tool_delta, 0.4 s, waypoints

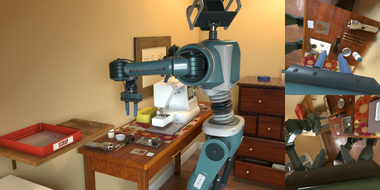R 124 259 1678, -33 71 -62, 34 70 62, 48. L -66 436 1542, 0 100 1, -89 -1 46, 38. Base. Camera 1382, 0 21 98, 100 2 0

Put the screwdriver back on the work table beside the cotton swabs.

R479503496500500500503 L542449452501500500512 B500500500
